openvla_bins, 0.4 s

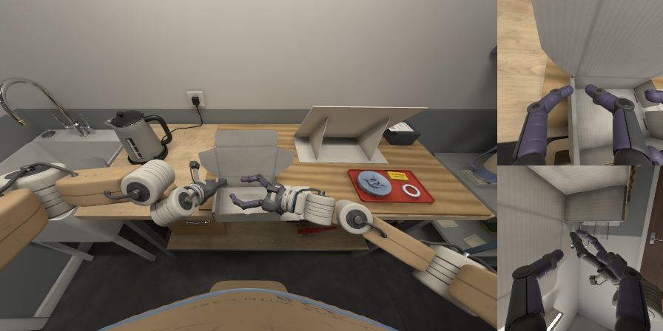R -28 71 526, -86 -15 48, -44 69 -58, 52, tips 0 -35 146, 0 34 147. L -114 56 583, 20 -14 97, 97 -14 -22, 18, tips 0 16 146, 0 -19 146. Base. Head 0 48. Camera 594, 0 -67 -75

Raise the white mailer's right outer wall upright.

154 142 120 133 146 153 102 128 129 128 128 128 128 136 117 128 92 134 83 9 128 123 128 128 132 128 128 128 128 128 128
